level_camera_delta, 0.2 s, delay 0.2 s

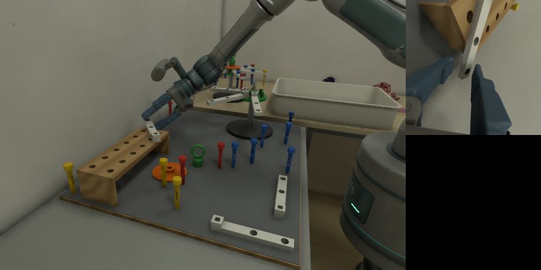R -171 295 783, -77 56 -30, -53 -83 -20, 40. Base. Camera 409, 1 41 91, 100 -3 0

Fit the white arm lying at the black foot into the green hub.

R517484493505499487500 B500500500
